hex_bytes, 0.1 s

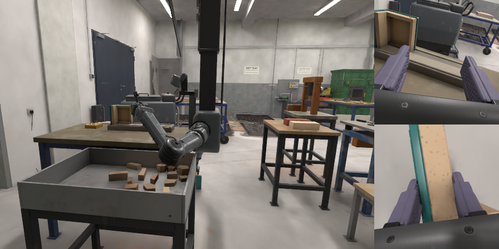R 111 977 2216, 11 84 53, 98 0 -20, 44. L -301 138 1349, -17 0 99, 99 -1 17, 72. Base. Camera 1141, 0 18 98, 100 -1 0

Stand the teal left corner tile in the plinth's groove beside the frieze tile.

81D7D173C800800800A2C8008008008008008003AC800800800
